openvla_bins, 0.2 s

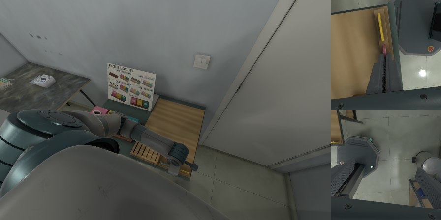R 436 159 239, 0 59 81, 86 42 -30, 128. L 54 333 730, 0 59 81, -34 76 -55, 3. Base. Camera 838, 0 -59 -81

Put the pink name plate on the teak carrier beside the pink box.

128 128 128 128 128 128 255 121 112 111 128 128 128 0 128 128 128
